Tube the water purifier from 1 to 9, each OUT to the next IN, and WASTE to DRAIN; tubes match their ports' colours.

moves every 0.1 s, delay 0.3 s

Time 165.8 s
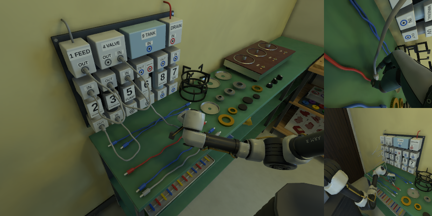C542 R530661394538591519453501588012t515528625i515565626m506544574r490540566l479539560e598626334

Rt500506500i501494500
hold
Rt500506500i501494500
Ri500496500
Rt500506498i500494498m500500499r500500499l500500499
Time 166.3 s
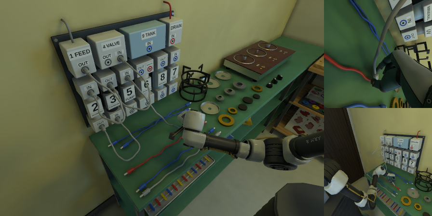C542 R531661394538590520453500588006t515532625i516561626m506544574r490540566l479539560e598627334

Rt501511496i502489496m500500497r500500497l500500498
Rt502515494i503485494l501500497
Ri502486495m500500497r500500497
Rt501515495m500500497r500500497l501501497
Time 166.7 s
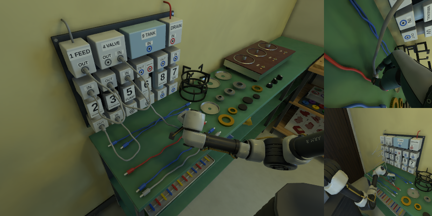C542 R531661394538590520453500588004t515533625i516559626m506544573r490540565l479539559e598627334

Rm500500497r500500497
Rm500500497r500500497l500500498
Rm500500497r500500497l500500498
hold
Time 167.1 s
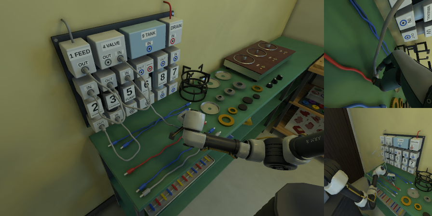C542 R531661394538590520453500588003t515534624i516559625m507544570r490540562l479539556e598627334

R500497499m500500497r500501497l500501498
R500488499
R499476499m500500497l500501498
R497464499500498500500
R494456499500495500500m500501498r499501499l500501499
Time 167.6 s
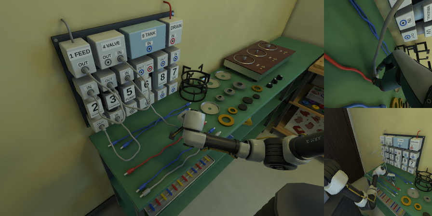C542 R531660394538590520453500588003t515534624i516559625m507544565r490541558l479540553e598627334

R488448498501489499500
R483443497502483498500
R478439495503478498500
R476438493505475498500
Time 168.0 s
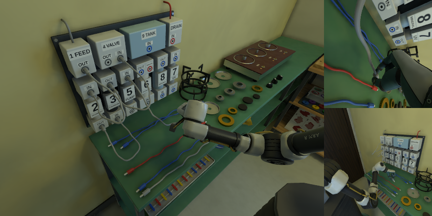C542 R529646394537590522449500586003t515534624i516559625m507545563r490542556l478541551e597625338

R475438492506474498500
R475438491507473498500
R474439490507473499500
R473441489508474500500
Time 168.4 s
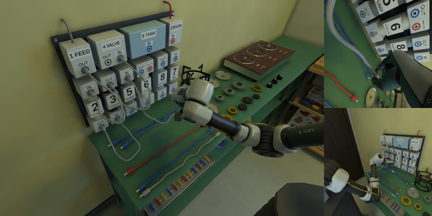C542 R518619392528587540422497562004t514534624i516559625m507545563r490542556l478541551e588620344

R471441488509474501500
R470442487509474501500
R469444486509474501500
R467446486510474502500
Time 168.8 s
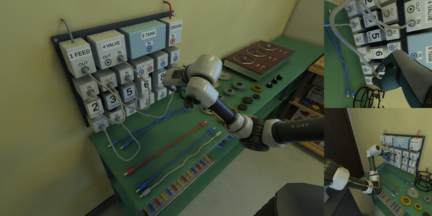C542 R508597390513582555406493533004t514534624i516559625m507545563r490542556l478541551e579616346

R463450485510472502500t503515496r500501499
R459455483511470501500
R456470483510468499500
R453486484510468497500
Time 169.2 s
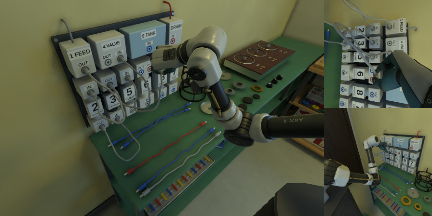C542 R494575385489574566401489496004t514534624i516559625m507545563r490542556l478541551e564608346

R452504490507471496500
R454516497504476496500
R462519507502483497500
R471515514501490498500
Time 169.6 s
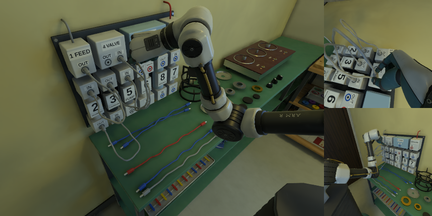C542 R475565378461565565412495453003t515534624i516559625m507545563r490543556l478541551e552599345

R480508517
R487502515500499500500
R494499508
hold
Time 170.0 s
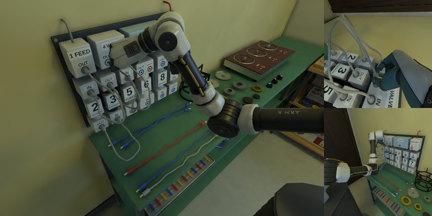C542 R458572382451566558424501435003t515534624i516559625m507545563r490543556l478541551e547593345

hold
hold
hold
R497499503501501501500
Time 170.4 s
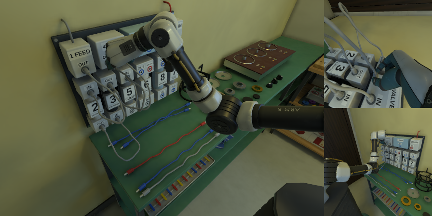C542 R456572384451566557424500435004t515534624i516559625m507545563r490543556l478541551e546592346

R494499506502501502500
R494498506502501502500
R496497505
R498497502
R499498500
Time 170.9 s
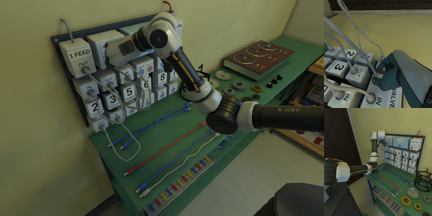C542 R455573386451564558424500435004t515534624i516559625m507545563r490543556l478541551e546592346

hold
hold
hold
R498499502t502522491i504479491m500500501r500500501
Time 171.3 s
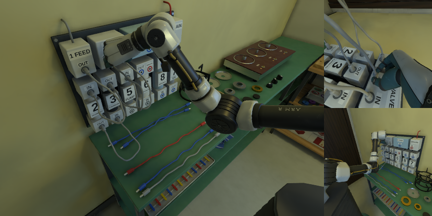C542 R454572387450563559423500436004t516534625i516559625m507545563r490543556l478541551e545591346

R497499505t503529488i506473487
R496499506t502529487i505472486r500501500
R496499506
R497498505m500500499
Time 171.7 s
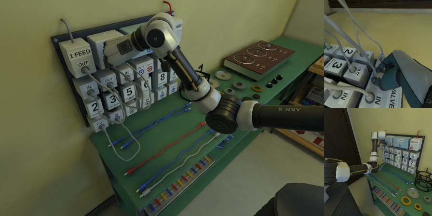C542 R454572387450563559423500436003t516534624i516559625m507545563r490543556l478541551e545591346

hold
hold
R499500501t500522492i503478491
R502500498t500508498i501492498
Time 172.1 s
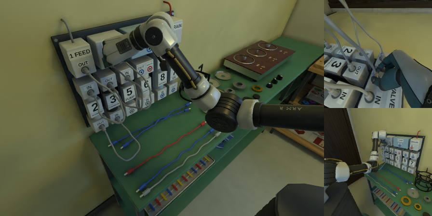C542 R453572389450564559424500436002t518535624i516559625m507545563r490543556l478541551e545589346

R504500494t500499500i498501500
R506500490t500497500i494503499
R509498487t502495500i498504499
R511497486
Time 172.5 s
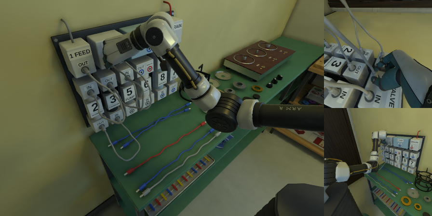C542 R453572389450563559423500436004t517534624i520560626m507545562r490543556l478541551e546590346

R508497490t500497500m500500502r500499501l500500501
Rt499499500i499501500m500499506r500498503l500500503
R501498499t498499500i499501500m500498507r500497504l500499503
Rm499499508r500498506l501498505
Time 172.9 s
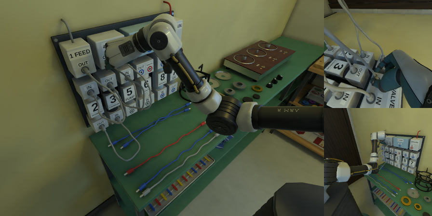C542 R456572385450563559423500436010t518529624i516563625m507545562r490543556l478541551e547593345

Rr500500504l500499503
Rt499500500m500500503r500500503l500500503
Rm500500502r500500502l500500502
R501497498m500500502r500500502
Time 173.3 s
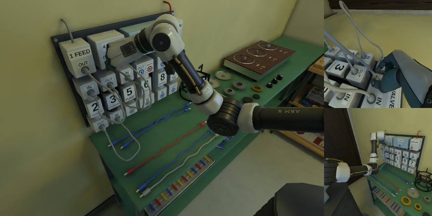C542 R457572384450563559423500436011t516528624i516565625m506543571r490540562l478540556e547594345

Rr500500502
Rr500500502l501500501
hold
hold
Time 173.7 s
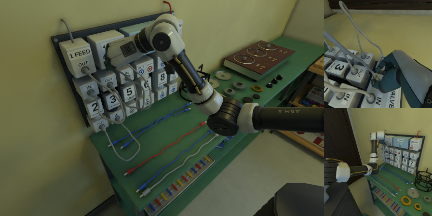C542 R457572384450563559423500436011t515528624i516565625m506543574r490540565l478540558e547593345

R502499499t500505500i500496500l500499501
R503500500
Rt500505500
R501499500t500505500i500496500
R500498500t500504500i500496500
Rt499505500i500496500
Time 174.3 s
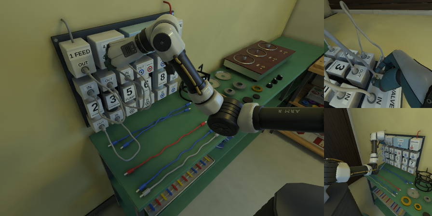C542 R457573385450563559423500436006t515532624i516562625m506543574r490540566l479539560e548594346

R499497501t500505500i501496500
R497497503t500505500i501496500
R495497505t500505500i500496500
R494496506t499506500i500495500
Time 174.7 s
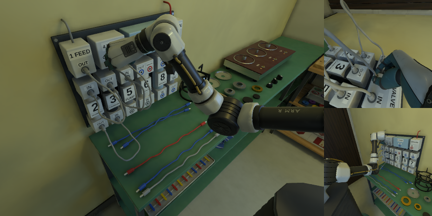C542 R457573385450563559423500436000t515537625i516558625m506543574r490540566l479539560e548594346

R493497508t498509497i501491497
R492498510t497510496i502489496m500500498r500500498l500500499
R492499512i502489496l500501498
R492500513t495510497m500500498r500500498
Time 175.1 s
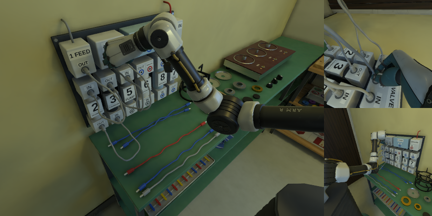C542 R455571386450564559424500436000t519541626i516557627m506543574r490540566l479539560e546591346

hold
hold
hold
R496502505t494510497m500500499r500500499l501500499
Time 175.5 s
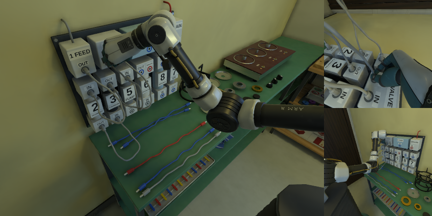C542 R454571388450564558424500435000t522540625i517556626m506543572r490540564l478540558e545589347

R498502502t494505498i500494498m500500499r500501500l501500500
R500503498t494495499i499503499m500500501r500500501l500500501
R503502495t494488499i499508499m500500503r500500502l500500502
R503500494500500500500t495487499i499509499m500500502
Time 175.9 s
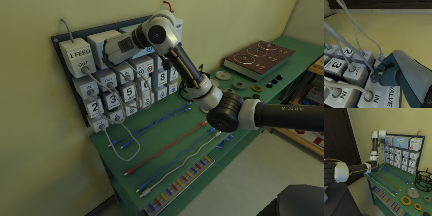C542 R455571387450564559424500435000t521541625i516557626m506543571r490540563l479540557e546590346

R504495493i499508500m500500501r500500501
R506487491t499496500i499503500r500500501l500499501
R508480489
R508478489t500501500
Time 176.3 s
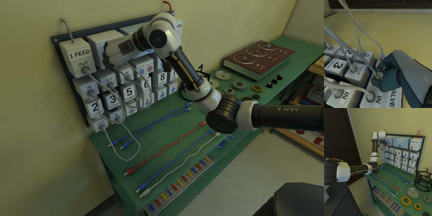C542 R455572387450564559424500436011t515528624i515565625m506544574r490540565l479540559e546592346

R509478488t500501500
R510480483500498499500
R512483476501495499500
R516493465502489497500
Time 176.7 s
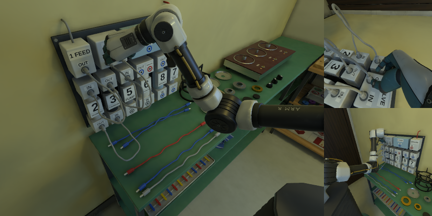C542 R458565383450563559424500436012t515528624i515566625m506544574r490540566l478539560e545590346

R519506455504484496500
R521520450505480495500
R522532448506477495500
R521541450506476495500
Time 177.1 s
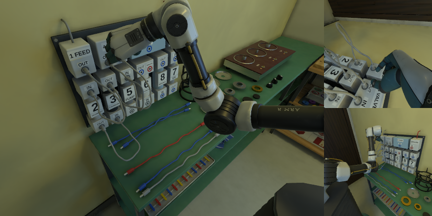C542 R464562370444563554433504426012t515528624i515566625m506544574r490540566l478539560e545592344

R520546453506477496500
R518551456505477496500
R517553459504478497500
R516556462502479498500
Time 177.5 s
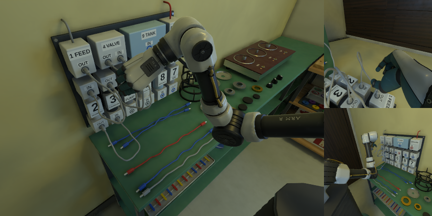C542 R472575352435563542456514411012t515528624i515566625m506544574r490540566l478539560e552602342

R516556465501480498500
R515558468500480498500
R514559471499480497500
R513560476497479495500
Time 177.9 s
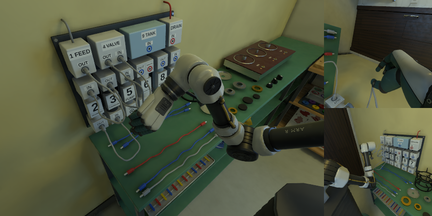C542 R479600334426563523488520403012t515528624i515566625m506544574r490540566l478539560e568618335

R511561481496477493500
R508559487494474491500
R505556492492472490500
R501547496490475492500
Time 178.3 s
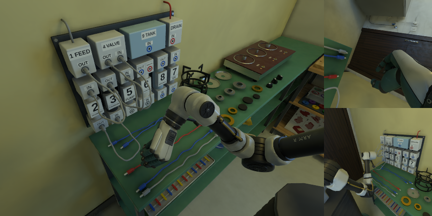C542 R484625324427568499518517403012t515528624i515566625m506544574r490540566l478539560e579624331

R500542497490479494500
R500534497494488497500
R501528497
R501517498
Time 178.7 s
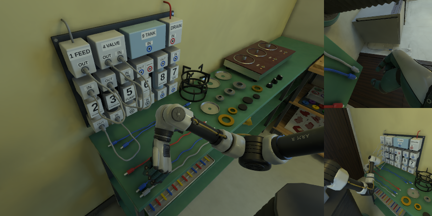C542 R486646320441573466551502414012t515528624i515566625m506544574r490540566l478539560e573621332

hold
hold
hold
hold
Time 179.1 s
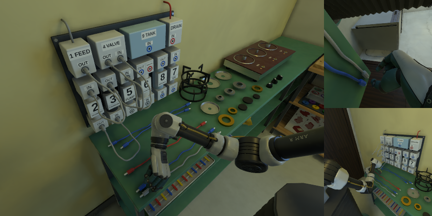C542 R486654320443573462555500416012t515528624i515566625m506544574r490540566l478539560e571622330

hold
R500498499
R500499499
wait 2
R500498499
hold
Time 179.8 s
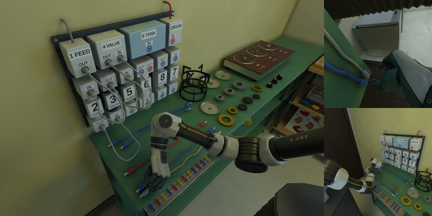C542 R486654320443573463555500416012t515528624i515566625m506544574r490540566l478539560e571621330

R500501498499500502500
R499507495497499506500
R498511493495499509500
R498513492494500509500
R498511494496500507500
R500510496498500504500
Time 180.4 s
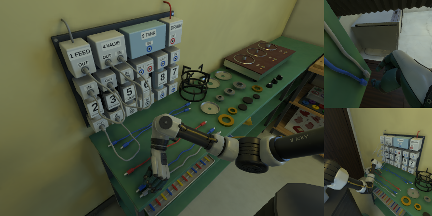C542 R485657318439568459555500417012t515528624i515566625m506544574r490540566l478539560e572622330

R500506498
hold
hold
R501499499
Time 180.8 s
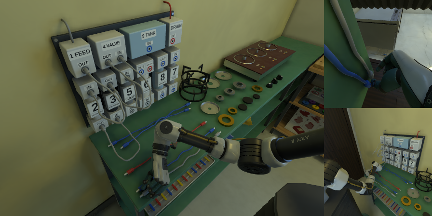C542 R484661317435562457555500417012t515528624i515566625m506544574r490540566l478539560e573623329

hold
hold
hold
R499498501t500494500i500505500
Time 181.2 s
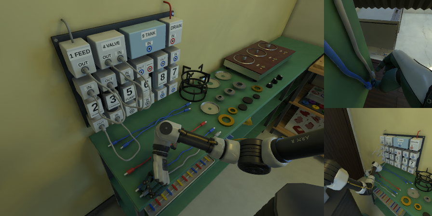C542 R484662317435562457555500417011t515528624i515566625m506544574r490540566l478539560e573623329

R498498502
hold
R500499501
R499499503
R497499505
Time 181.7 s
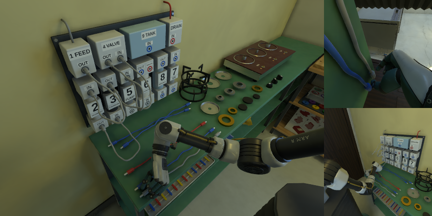C542 R484661318434562457555500417017t514524624i515569625m506544574r490540566l478539560e573622329

R496499505t501499500
R497499504
R499496502t501499501
R500494501
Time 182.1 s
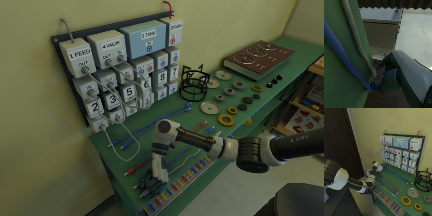C542 R483662319435562457555500417019t514523624i515571625m506544574r490540566l478539560e571622330

R500494500
hold
hold
Rt500501499
